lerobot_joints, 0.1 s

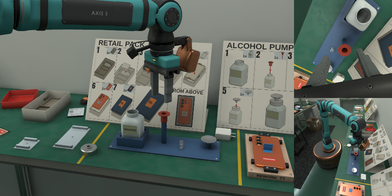R joints 6 9 89 0 83 2, 743 -67 168, 0 0 -100, 13 99 0, 56. Camera 165 -717 518, 58 72 -38, 77 -63 -1
{"j1.pos": 5.6, "j2.pos": 8.5, "j3.pos": 88.9, "j4.pos": -0.2, "j5.pos": 82.6, "j6.pos": 1.8, "grip.pos": 51}

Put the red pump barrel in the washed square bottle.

{"j1.pos": 5.5, "j2.pos": 8.8, "j3.pos": 90.6, "j4.pos": 0.0, "j5.pos": 80.5, "j6.pos": 2.1, "grip.pos": 51}
